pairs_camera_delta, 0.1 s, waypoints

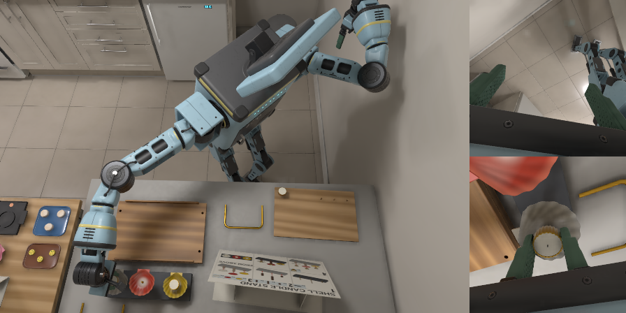R -440 451 1182, 3 45 89, -14 89 -44, 34. L 475 -496 1367, 1 45 89, -73 62 -30, 110. Base. Camera 1378, -2 -45 -89

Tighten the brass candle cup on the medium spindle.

R: position x=+1 y=+0 z=+0 rotation rx=+0.8 ry=+17.7 rz=+34.9 grip=-10 | L: position x=+0 y=-1 z=-1 rotation rx=-0.4 ry=+0.6 rz=-0.4 | base forward=+0 left=+0 turn_left=+0.0
